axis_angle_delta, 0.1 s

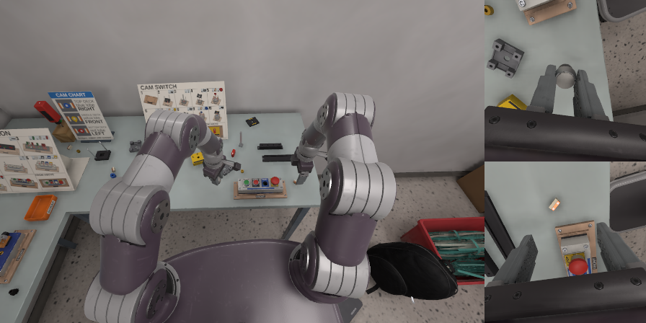R 448 -301 129, 1 0 -100, -100 10 -1, 80. L 464 40 123, 0 1 -100, -83 55 0, 27. Base. Camera 15 -10 891, 56 -7 -82, -12 -99 0

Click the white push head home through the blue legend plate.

right position: 0.0 -3.9 -0.8; rotation: -1.00 0.08 -0.06 0.4
left position: -0.3 -5.3 0.4; rotation: -0.99 0.16 -0.02 0.5; gripper: 0.0
base: 0.0 0.0 0.0
